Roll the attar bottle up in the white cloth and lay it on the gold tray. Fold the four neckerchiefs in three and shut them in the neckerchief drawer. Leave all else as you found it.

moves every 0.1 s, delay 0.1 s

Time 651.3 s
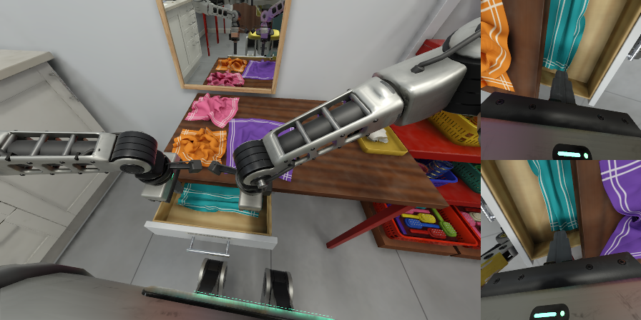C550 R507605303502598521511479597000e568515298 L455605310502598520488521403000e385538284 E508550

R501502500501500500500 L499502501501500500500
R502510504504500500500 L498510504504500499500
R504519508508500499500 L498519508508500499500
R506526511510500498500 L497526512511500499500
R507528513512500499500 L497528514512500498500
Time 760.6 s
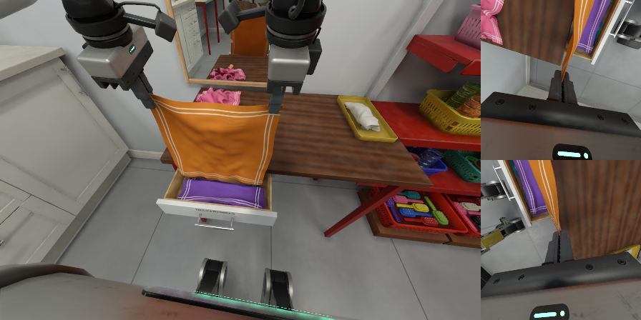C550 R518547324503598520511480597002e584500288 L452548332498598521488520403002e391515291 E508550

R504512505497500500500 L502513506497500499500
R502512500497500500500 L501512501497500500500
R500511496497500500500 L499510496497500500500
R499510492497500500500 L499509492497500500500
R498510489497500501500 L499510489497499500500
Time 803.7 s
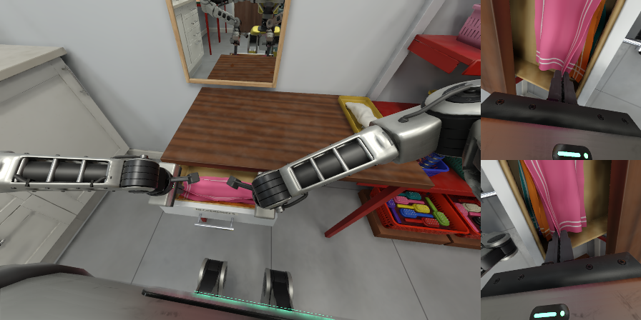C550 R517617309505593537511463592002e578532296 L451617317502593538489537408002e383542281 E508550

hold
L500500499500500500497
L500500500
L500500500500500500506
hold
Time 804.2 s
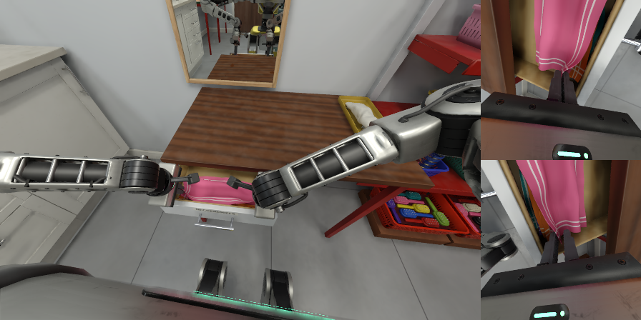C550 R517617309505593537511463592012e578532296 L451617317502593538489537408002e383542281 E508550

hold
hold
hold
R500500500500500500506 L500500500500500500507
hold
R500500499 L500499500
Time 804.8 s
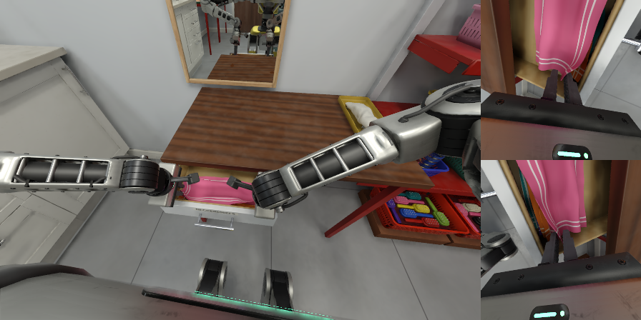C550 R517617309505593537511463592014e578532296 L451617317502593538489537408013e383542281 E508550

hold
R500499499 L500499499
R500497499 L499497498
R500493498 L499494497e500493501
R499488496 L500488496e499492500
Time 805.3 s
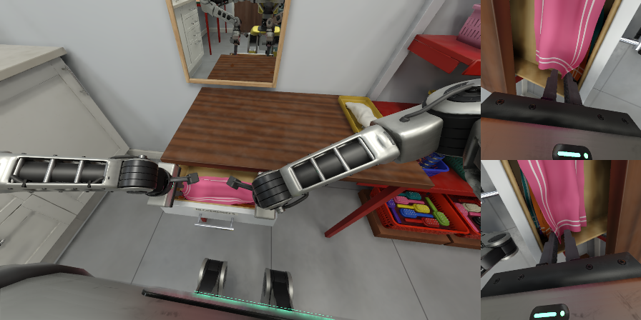C550 R517616308505593537511463592014e578532296 L450616316502593538489538408013e383542280 E508550

R500483495 L500483496
R502478497 L500480495499500500500
R505474500498500500507 L500478496497500500496
R510469503496500501500 L501476497494500500500
R515465504494500501506 L502475496492501499495
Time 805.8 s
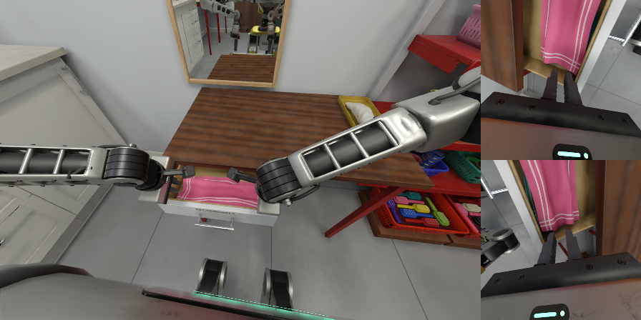C550 R519605307504593535511464593021e581526296 L450606314502594535489535407008e382538279 E508550

R516467504494500501500 L502477496492501499500
R514473504495500501500 L502481497493500499500
R508485502497500500500 L501489499496500500500
R503495501
hold
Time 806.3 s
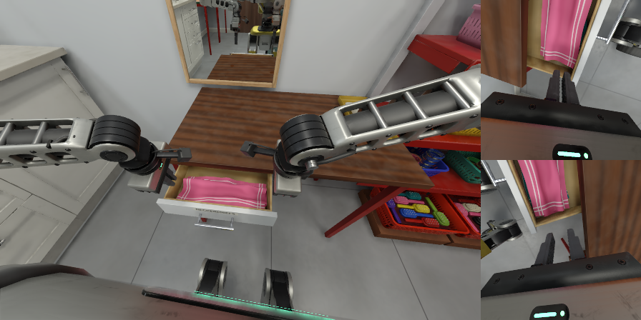C550 R525592308503596528511472595025e591516290 L451597313503597524488524404006e381533279 E508550

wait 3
L500501500
hold
hold
R499501499500500500496 L499500501500500500508
R489505494e487500507 L494496503
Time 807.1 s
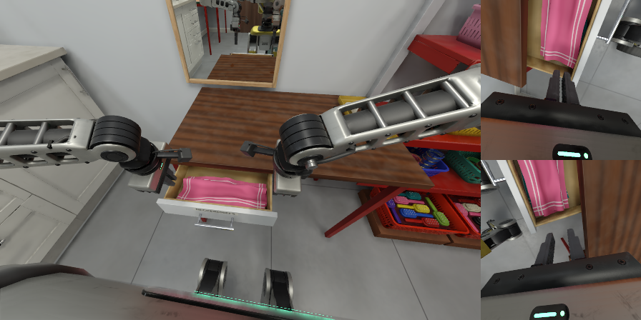C550 R525592309503596528512472595025e591516290 L451597313503597524488525404006e381534279 E508550

R478510487500500500492 L488492505500500500510
R469513482 L484490507
R466515480500500500495 L483489508499500500511
R464516480 L482488509
R464517482 L481488509500500500507
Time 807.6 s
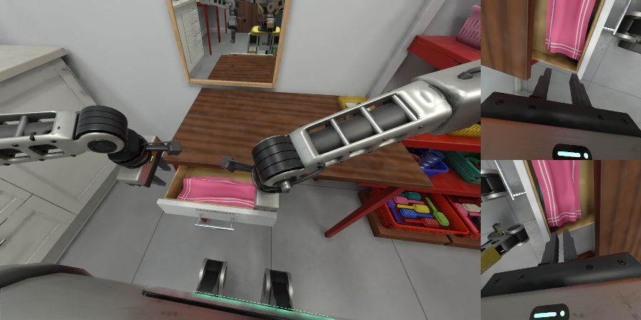C550 R511599301504596528511472595010e574522297 L444593316503597524488524404035e377531272 E508550

R467517485 L483489508
R470517488 L485489507500500500506
R473517492 L488490507
R475518494501500500503 L489491506500500500505
R477519496502500500503e473512500 L490491506
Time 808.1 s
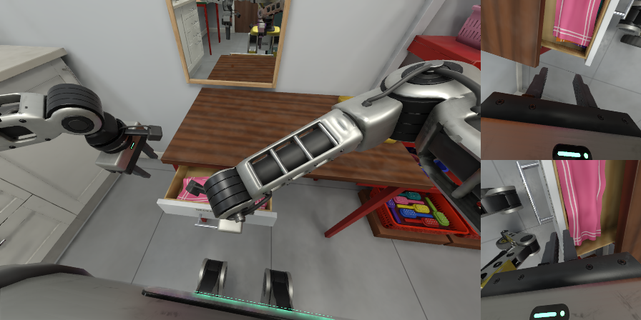C550 R496607294504596528511472595010e558529300 L437588320503597524488524404048e375529267 E508550

R479518496502500500495 L491492505500500500504
R485518499502500500500 L491493504
R490518501502500500500 L491494504500500500503
R494518502503500500500 L492496503
R496515503503500500500 L493497503
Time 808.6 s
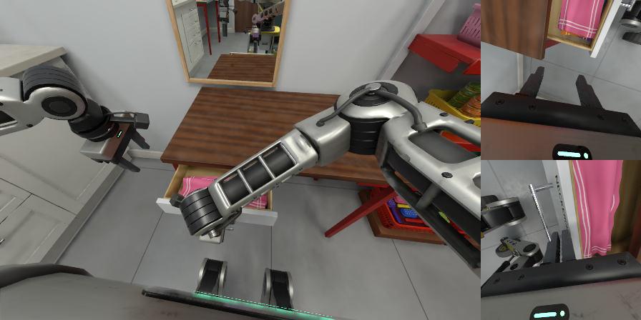C550 R487616293504595531512468594005e546535299 L432582322503597524488524404060e374528264 E508550

R498509502 L496498501
L499499500
hold
hold
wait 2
R501500505501500500500
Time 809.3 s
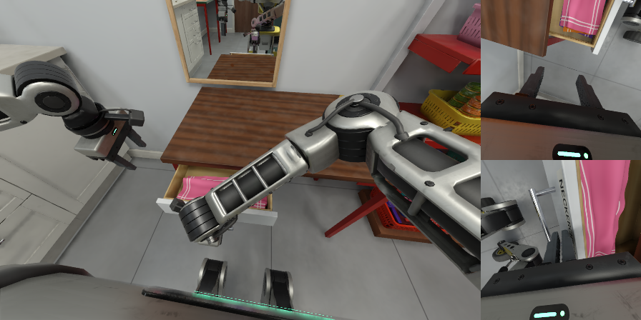C550 R485620294504594534512466593005e544537299 L430582323503597524488524404060e374528263 E508550

R501501510502500500500e506504500
R502501514504500500500e506509499
R502502520506500499500e506506500
R503502524507500499500e503503500
R503502525507500499500
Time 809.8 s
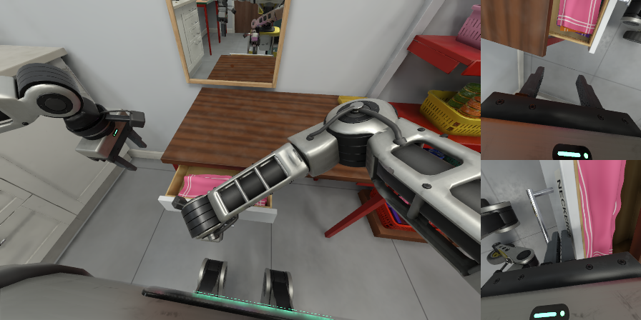C549 R486621298505592538511462592004e546540299 L430582323503597524488524404060e374528263 E508550

R503501525508500499500
R503501524508500499500
R503501523507500500500
R502501520506500500500
R502501515
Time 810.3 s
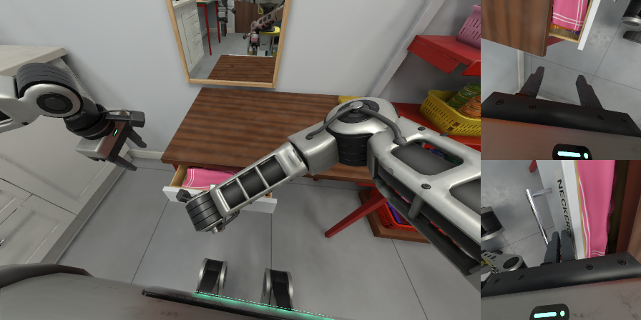C550 R487621307506588547511452587004e546540299 L430582323503597524488524404060e374528263 E508550

R501500510503500500500
hold
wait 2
R501501513504500500500
R502501519506500499500
R503501523507500499500
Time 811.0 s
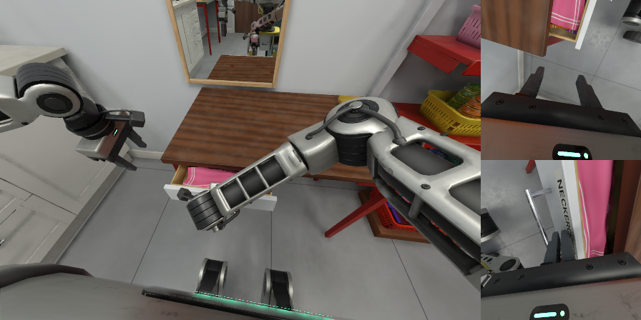C549 R487621309506587549511451586004e546540299 L430582323503597524488524404060e374528263 E508550

R503501524507500499500
R503501526508500499500
R503501528508500499500
R503501528508500499500
R503501528508500499500
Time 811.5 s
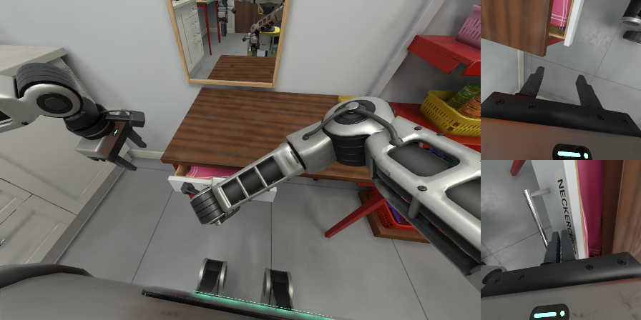C549 R488621318508581558510442581004e545540299 L430582323503597524488524404060e374528263 E508550

R503501527508500500500
R503500526508500500500
R503500524506500499500
R503500522505500499500e503506499
R502500520504500500500e505509499
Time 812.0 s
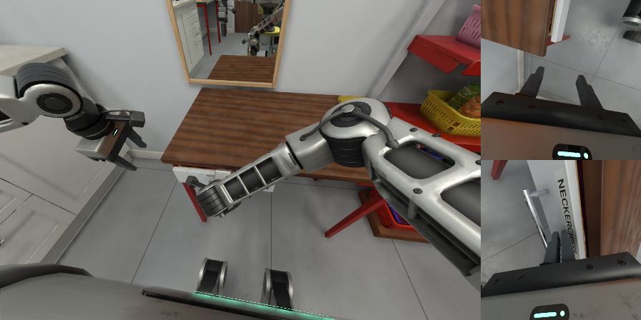C550 R490622328508574566509433574004e544540298 L430582323503597524488524404060e374528263 E508550

R502500519504500500500e505508499
R502500518
R502500516
R502500515502500500500
R502500516
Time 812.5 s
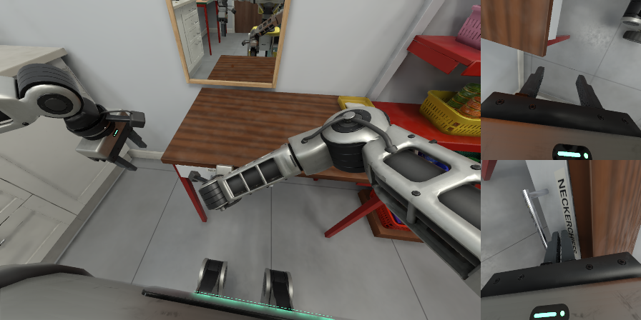C549 R490622333509572569509431572004e546543298 L430582323503597524488524404060e374528263 E508550

R502500516
hold
hold
R501497508502500500500
R501493500
R500489491501500500500
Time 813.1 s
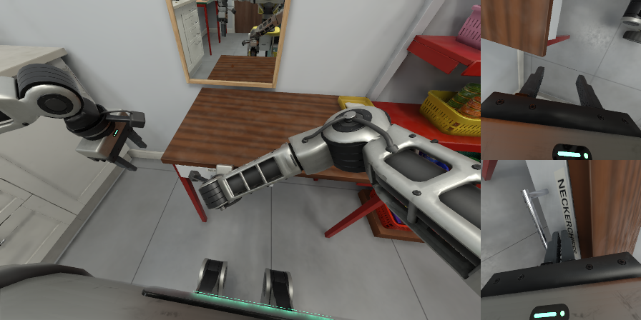C550 R490621332509572569509431572005e546543298 L430582323503597523488524404060e374528262 E508550

R500486483499500500504
R502486478497499501500
R506483478495500501508
R513477478493500501500
R519473479491500501508
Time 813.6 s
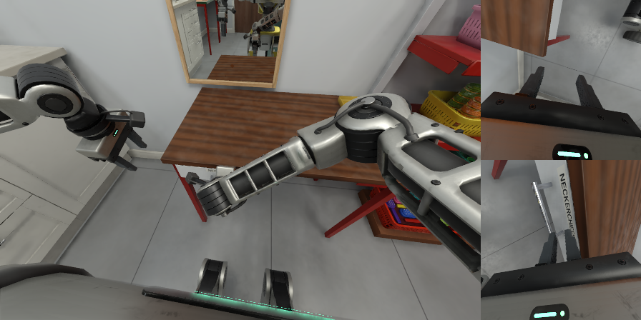C550 R492613323508576565509435575016e550538299 L430582323503597524488524404060e374528263 E508550

R525472481490500501500
R528472483489500501508
R530474486490500501500
R532476489491500501508
R534478491491500501500
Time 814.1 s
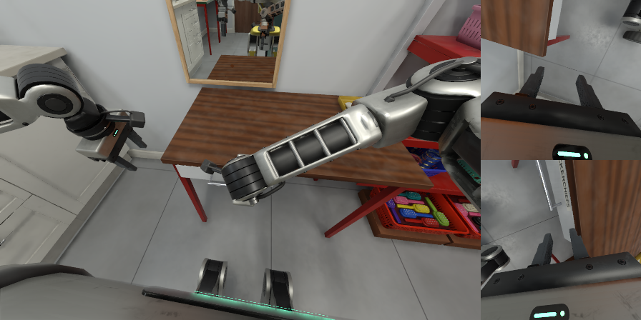C550 R506599314506586550510449586040e568527299 L430582323503597524488524404060e374528263 E508550

R537478491491500500508
R539479492491500500500
R539480492491501501507e545481476
R538482492492501501500
R535483493493500501505
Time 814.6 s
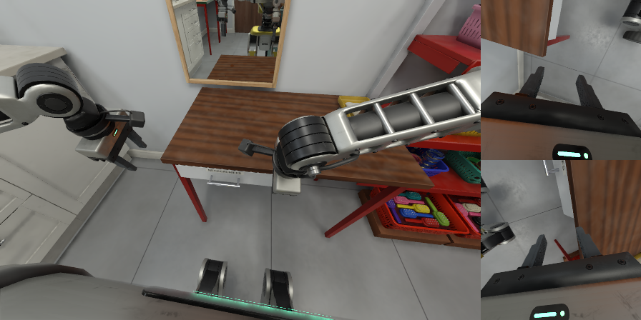C550 R526587309504593536512464593055e591517290 L430582323503597524488524404060e374528263 E508550

R530485494494500500500
R525488495494500500500
R514493497
R505497500
hold
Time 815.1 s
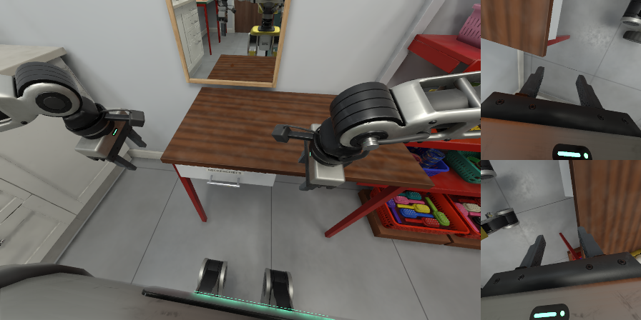C550 R539581307503596527512472595060e606513278 L430582323503597524488524404060e374528263 E508550

hold
hold
hold
hold
hold
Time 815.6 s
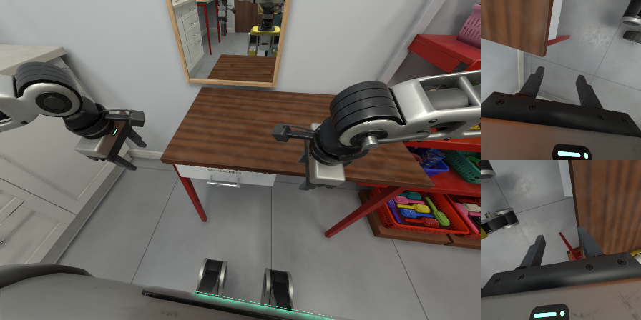C550 R539581307503596527512472595060e606513278 L430582323503597524488524404060e374528263 E508550

hold
hold
hold
hold
hold
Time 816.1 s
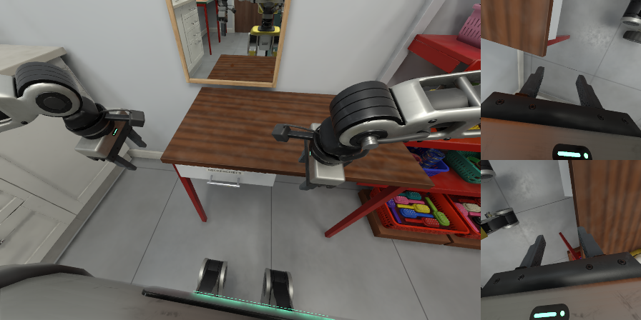C550 R539581307503596527512472595060e606513278 L430582323503597524488524404060e374528263 E508550

done
